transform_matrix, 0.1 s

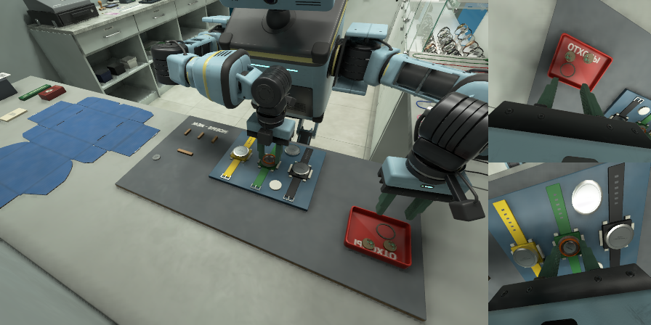R 442 103 51, 0 1 -100, 0 100 1, 37. L 523 404 89, 0 0 -100, 21 -98 0, 43. Base. Camera 869 262 493, -61 -35 -71, -45 89 -5
right matrix: -1.000 0.000 0.000 0.442 0.000 1.000 0.006 0.103 0.000 0.006 -1.000 0.051; gripper: 0.037
left matrix: 0.977 0.211 -0.002 0.523 0.211 -0.977 -0.001 0.404 -0.002 0.000 -1.000 0.089; gripper: 0.043
base: 0.000 0.000 0.000

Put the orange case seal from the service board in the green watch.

right matrix: -1.000 0.000 0.001 0.442 0.000 1.000 0.006 0.103 -0.001 0.006 -1.000 0.048; gripper: 0.035
